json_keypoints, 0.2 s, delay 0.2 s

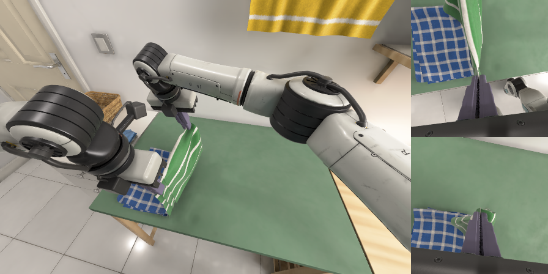R 567 69 985, 32 -17 -93, -24 -97 9, 2. L 326 121 984, 18 -14 -97, -23 -97 10, 2. Base. Head 0 45. Camera 151 0 1340, 71 0 -71, 0 -100 0
{"right": {"points": [528.3, 88.8, 1097.0, 569.7, 79.5, 984.2, 564.3, 58.1, 986.2]}, "left": {"points": [304.7, 137.8, 1100.4, 323.7, 109.7, 984.7, 328.8, 131.4, 982.5]}, "base": [0.0, 0.0, 0.000], "head": [0.001, 0.784]}

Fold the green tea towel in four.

{"right": {"points": [525.5, 64.8, 1066.4, 565.6, 64.7, 952.8, 560.9, 43.8, 953.2]}, "left": {"points": [299.3, 111.7, 1070.8, 319.9, 94.7, 953.3, 324.4, 114.5, 953.0]}, "base": [-0.1, 0.0, 0.000], "head": [0.001, 0.783]}
